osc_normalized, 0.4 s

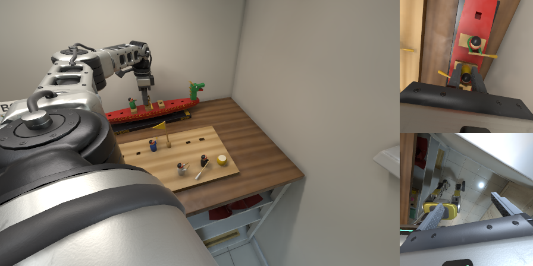R 280 -210 404, 0 0 -100, 30 -95 0, 110. L 290 719 116, -12 3 -99, 29 96 0, 23. Base. Head 52 42. Camera 92 66 480, 46 59 -66, 78 -62 0

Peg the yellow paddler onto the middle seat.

[0.000, 0.000, 0.000, 0.000, 0.000, 0.000, -1.00, 0.000, 0.000, -0.033, 0.000, 0.000, 0.000, 0.99, 0.000, 0.000, 0.000, 0.000, 0.000]
